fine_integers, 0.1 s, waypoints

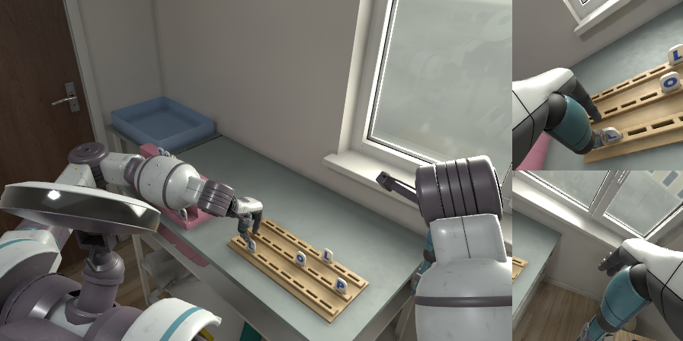R 379 -579 1247, 1 0 -100, 87 -50 1, 119, tips 21 -14 152, 30 130 154, 6 130 155. L 662 -83 916, 10 -1 -100, -98 16 -10, 8, tips 21 -38 153, 24 -78 155, 9 -55 93. Camera -183 -473 1738, 77 34 -53, 41 -91 1
37927,-57929,124745,27147,15716,100,11900,2135,-1361,15190,2992,12961,15360,578,13027,15451,66172,-8252,91570,-19968,23392,-1122,769,2104,-3828,15342,2355,-7798,15510,895,-5475,9304

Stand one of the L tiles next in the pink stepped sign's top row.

37962,-57963,124728,27154,15708,104,11900,2124,-1353,15192,2996,12954,15362,572,13023,15453,66170,-8340,89570,-19962,23404,-1125,526,2104,-4128,15342,2355,-7599,15510,895,-5478,9318
